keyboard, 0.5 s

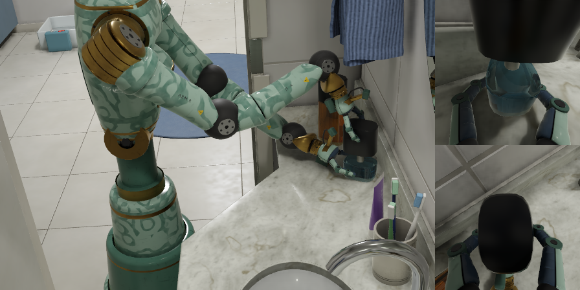R 259 681 1151, 44 86 -26, -51 0 -86, 40, tips 0 -27 96, 0 23 96. L 257 775 1159, 80 22 -56, -57 0 -82, 47, tips 0 32 96, 0 -25 97. Camera 795, -4 51 86, 100 9 0

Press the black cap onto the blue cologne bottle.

R> d1 f26 s1 x15 L> x15 thumb 0 3 1 index 0 -3 1
